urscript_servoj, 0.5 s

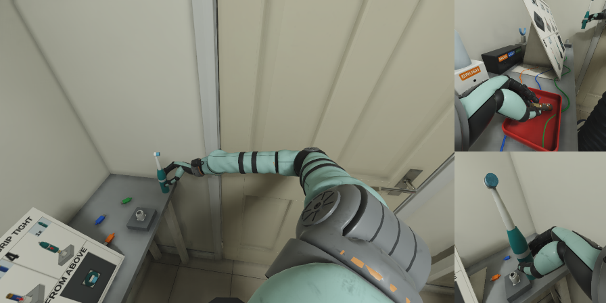R joints 28 61 -46 92 125 -15 17, 515 -213 179, 12 89 -44, 99 -13 0, 20, tips 12 23 104, 17 56 105, 3 56 105. L joints -37 51 13 81 146 -78 -30, 152 468 36, -10 -67 -73, -99 14 0, 7, tips 13 -29 105, 20 -48 106, 5 -49 105. Torso joints 413. Base. Camera 55 -60 676, 54 -55 -64, -71 -71 1
servoj([0.4946, 1.0629, -0.7991, 1.6138, 2.1886, -0.2604, 0.2928]) # right
rq_move(190) # right
set_thumb([0.012, 0.023, 0.104]) # right
set_index([0.017, 0.056, 0.105]) # right
set_middle([0.003, 0.056, 0.105]) # right
servoj([-0.6433, 0.8898, 0.2231, 1.4168, 2.5503, -1.3537, -0.5300]) # left
rq_move(234) # left
set_thumb([0.013, -0.029, 0.105]) # left
set_index([0.020, -0.048, 0.106]) # left
set_middle([0.005, -0.049, 0.105]) # left
set_torso([0.413])
set_base([0.000, 0.000, 0.0000])

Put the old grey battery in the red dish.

rq_move(238) # right
set_thumb([0.015, 0.049, 0.094]) # right
set_index([0.017, 0.038, 0.099]) # right
set_middle([0.003, 0.048, 0.102]) # right
servoj([-0.6155, 0.8801, 0.2099, 1.3741, 2.5457, -1.3659, -0.5462]) # left
rq_move(255) # left
set_thumb([0.014, -0.038, 0.102]) # left
set_index([0.019, -0.044, 0.104]) # left
set_middle([0.005, -0.044, 0.103]) # left
set_base([0.000, 0.000, -0.0003])
